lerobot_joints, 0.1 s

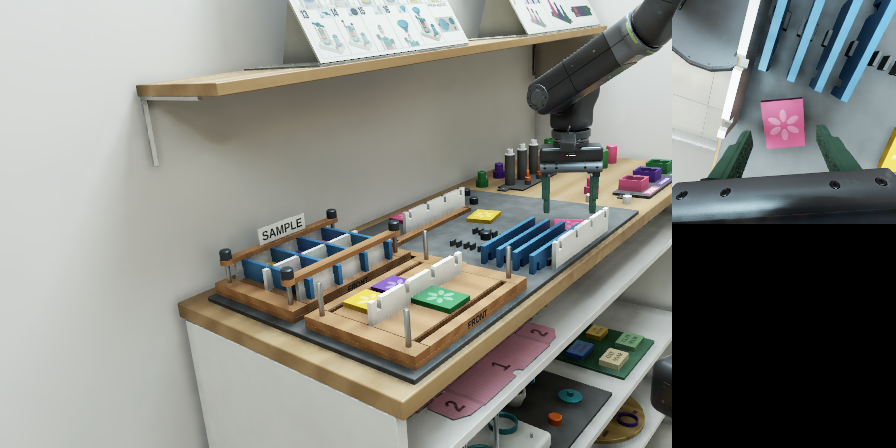R joints -10 22 99 0 59 52, 466 2 54, 0 0 -100, 68 74 0, 72. Torso joints 327. Base. Camera -386 845 414, 88 -36 -30, -40 -91 -9
{"j1.pos": -9.6, "j2.pos": 22.1, "j3.pos": 98.7, "j4.pos": -0.2, "j5.pos": 59.1, "j6.pos": 52.3, "grip.pos": 65, "t1.pos": 326.8, "forward.pos": 0.0, "left.pos": 0.0, "turn_left.pos": 0.0}

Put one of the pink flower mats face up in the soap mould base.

{"j1.pos": -9.5, "j2.pos": 22.3, "j3.pos": 98.8, "j4.pos": -0.2, "j5.pos": 58.8, "j6.pos": 52.2, "grip.pos": 65, "t1.pos": 326.8, "forward.pos": 0.0, "left.pos": 0.1, "turn_left.pos": 0.0}
